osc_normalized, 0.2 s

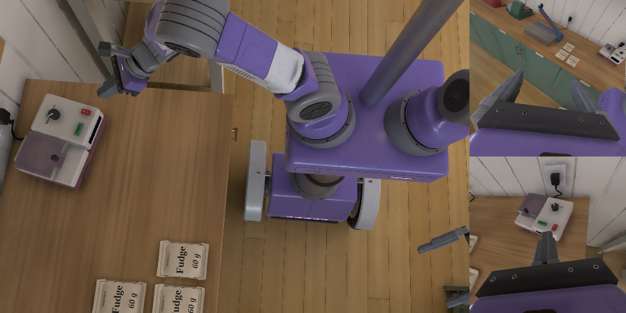R 8 -640 196, 30 -71 -64, -94 -35 -6, 0. L 380 86 341, 41 -77 -49, -88 -48 2, 94. Camera 419 -299 1201, -27 -1 -96, -8 100 1

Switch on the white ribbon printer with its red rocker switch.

[-0.057, -0.019, -0.148, 0.008, 0.068, -0.049, 1.00, 0.000, 0.000, 0.000, 0.000, 0.000, 0.000, -1.00]
